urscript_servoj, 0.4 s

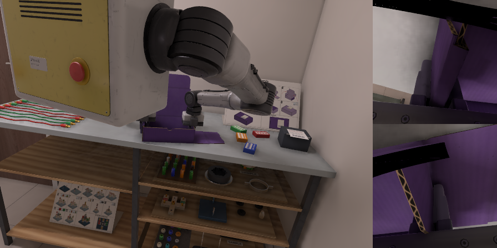R joints 66 19 -92 83 68 -77 34, 530 -50 17, 2 1 -100, 53 -85 0, 3. L joints 76 36 -110 113 67 -69 116, 410 133 28, 0 0 -100, 53 -85 0, 13. Torso joints 489. Base. Camera -369 -392 415, 87 36 -34, 41 -91 10
servoj([1.1556, 0.3388, -1.6067, 1.4492, 1.1862, -1.3392, 0.5994]) # right
rq_move(248) # right
servoj([1.3189, 0.6215, -1.9214, 1.9749, 1.1641, -1.2102, 2.0284]) # left
rq_move(219) # left
set_torso([0.489])
set_base([0.000, 0.000, 0.0000])

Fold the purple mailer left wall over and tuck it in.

servoj([1.1415, 0.3309, -1.6177, 1.4275, 1.1870, -1.3379, 0.5937]) # right
rq_move(246) # right
servoj([1.3203, 0.6183, -1.9197, 1.9739, 1.1752, -1.2153, 2.0265]) # left
rq_move(235) # left
set_torso([0.488])
